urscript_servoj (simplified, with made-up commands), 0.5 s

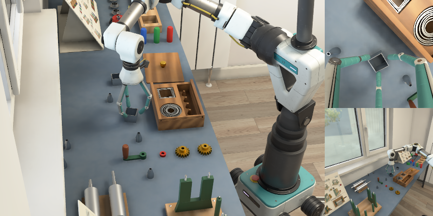R joints -44 127 54 92 -71 81 134, 592 -279 41, 0 0 -100, 20 98 0, 53, tips 0 -33 199, 29 16 199, -28 16 199. Torso joints 190. Base. Camera 1342 974 1287, -44 -62 -64, -83 56 3
servoj([-0.7755, 2.2248, 0.9439, 1.6125, -1.2419, 1.4175, 2.3372])
rq_move(178)
set_thumb([0.000, -0.033, 0.199])
set_index([0.029, 0.016, 0.199])
set_middle([-0.028, 0.016, 0.199])
set_torso([0.190])
set_base([0.000, 0.000, 0.0000])

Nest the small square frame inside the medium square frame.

servoj([-0.7830, 2.2241, 0.9372, 1.6175, -1.2478, 1.4021, 2.3399])
rq_move(187)
set_thumb([0.000, -0.029, 0.200])
set_index([0.025, 0.014, 0.200])
set_middle([-0.025, 0.014, 0.199])
set_base([0.000, 0.000, -0.0003])
